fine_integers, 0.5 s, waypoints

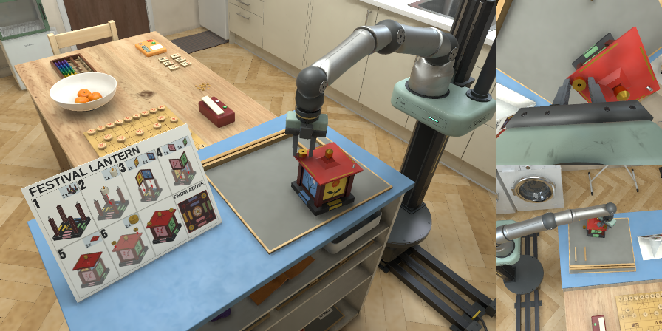R 755 73 159, 0 0 -100, -73 69 0, 34. Base. Camera 1401 706 858, -44 -62 -65, -82 58 1
75500,7321,15857,12394,-28863,20,3425,0,0,0

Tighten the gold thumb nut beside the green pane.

75505,7356,15757,25698,-18095,32,3425,-1,-4,0
